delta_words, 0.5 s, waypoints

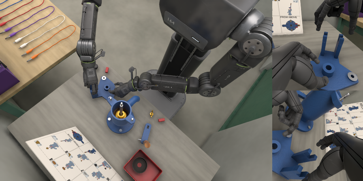R -144 848 374, -19 98 -8, 34 -1 -94, 79, tips 13 -7 104, 20 85 105, 5 86 105, -9 34 56, -18 33 50. L -41 904 389, -53 72 45, 65 -1 76, 21, tips 13 -16 104, 13 -63 105, 5 -36 62, -8 -34 55, -18 -33 50. Base. Camera 962, 9 92 38, 100 -9 0

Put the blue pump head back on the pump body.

R down 43 away 1 tipaway 0 close 28t500513501i499493501m500493500r500500498l501500499 L left 30 down 31 away 8 open 8t500505500i500495501m500500500r500499500l501499500 B500500500
